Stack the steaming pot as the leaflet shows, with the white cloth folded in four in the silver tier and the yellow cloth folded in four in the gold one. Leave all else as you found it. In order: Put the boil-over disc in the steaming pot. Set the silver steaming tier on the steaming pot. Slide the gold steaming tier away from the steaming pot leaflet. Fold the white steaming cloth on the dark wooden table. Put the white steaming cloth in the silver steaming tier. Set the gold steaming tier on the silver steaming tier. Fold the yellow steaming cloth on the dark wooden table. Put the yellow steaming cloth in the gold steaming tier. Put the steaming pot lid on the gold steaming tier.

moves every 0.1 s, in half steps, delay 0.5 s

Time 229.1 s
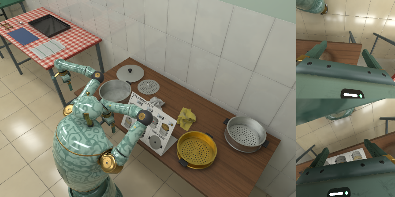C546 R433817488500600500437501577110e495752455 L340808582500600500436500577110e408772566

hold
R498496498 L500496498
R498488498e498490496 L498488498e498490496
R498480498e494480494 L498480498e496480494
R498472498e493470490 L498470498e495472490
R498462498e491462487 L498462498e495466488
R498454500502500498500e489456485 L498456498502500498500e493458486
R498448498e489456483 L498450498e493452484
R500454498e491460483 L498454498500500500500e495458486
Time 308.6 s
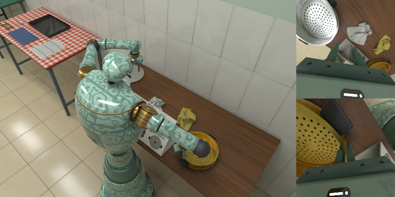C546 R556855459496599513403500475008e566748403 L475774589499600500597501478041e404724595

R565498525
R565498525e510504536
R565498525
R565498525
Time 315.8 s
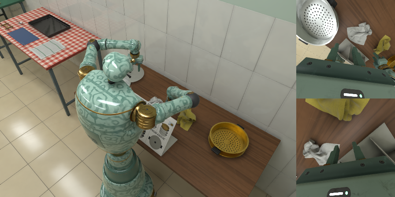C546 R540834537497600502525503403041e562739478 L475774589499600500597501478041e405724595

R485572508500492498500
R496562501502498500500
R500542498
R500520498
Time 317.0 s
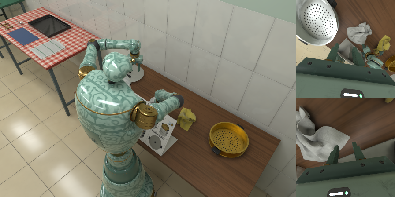C546 R522853548498600502554503416041e543756491 L475774589499600500597501478041e404724595

R504524499
R502518498
R500512498
R500506500
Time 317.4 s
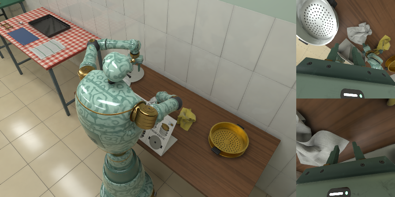C546 R525859548498600502554503416041e541760491 L475774589499600500597501478041e404724595

hold
hold
R500500498
hold
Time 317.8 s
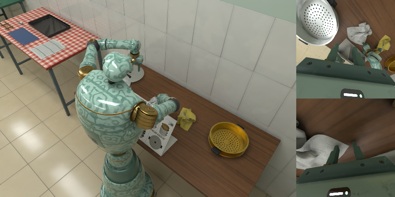C546 R527864548498600502554503416041e538765490 L475774589499600500597501478041e404724595

hold
R500502500
hold
R498504500
hold
R498506500
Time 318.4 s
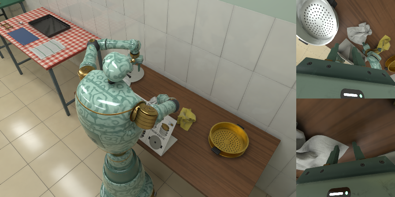C546 R527865548498600503554503416041e537766490 L475774589499600500597501478041e404724595

hold
hold
hold
R498508500
R498510500
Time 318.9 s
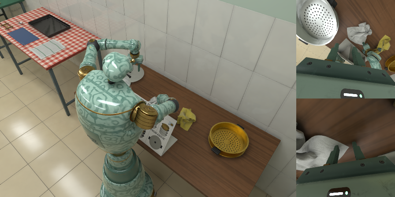C546 R527865548498600502554503416041e537766490 L475774589499600500597501478041e404724595

R498512500
hold
hold
hold
R498510500
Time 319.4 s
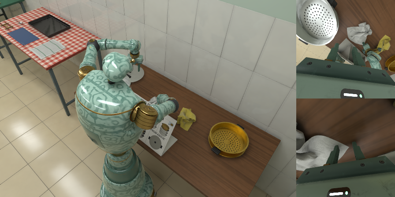C546 R527865548499600502554502416041e536766491 L475774589499600500597501478041e405724595

R498508500
hold
R498508502
R497508504502500500494
R495506505
R495506507502500502492
R492506509
R492508509500500500490
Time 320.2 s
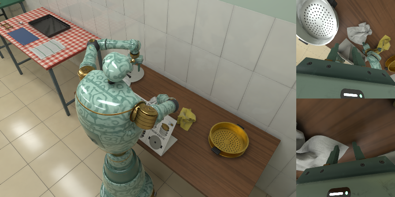C546 R527865548499600502554502416041e536766491 L475774589499600500597501478041e405724595

R490508511
R493508507500500500493
R493508507
R493508505500498500495
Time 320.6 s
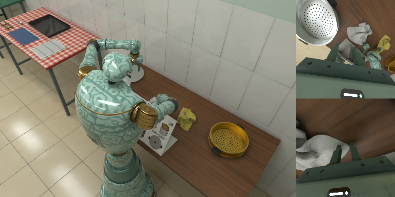C546 R526865549498600502554503416027e536766491 L475774589499600500597501478041e405724595

R493508505500498500495
R493508503
hold
hold
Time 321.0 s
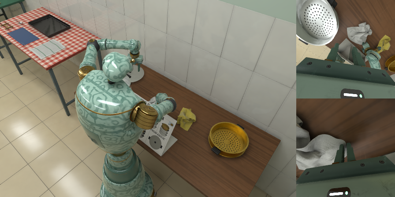C546 R525865551498600503554503416009e533767492 L475774589499600500597501478041e404724595

hold
hold
hold
R498502498 L504514499500504500500
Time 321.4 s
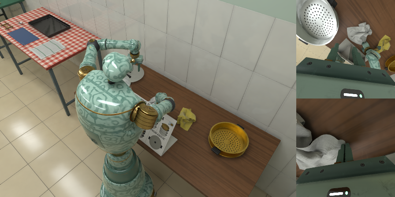C546 R524865552499600503554503416002e531767493 L475774589499600500597501478041e405724595

R502496498 L509534497500510500500
R509486495 L513558494500516498500
R515476492 L516578490500522498500
R522476487e535476494 L518590487500524498500
R527484482e534478489 L522596487499526496500
R534490477 L522596489499524496500
R539494474 L522596487500522498500
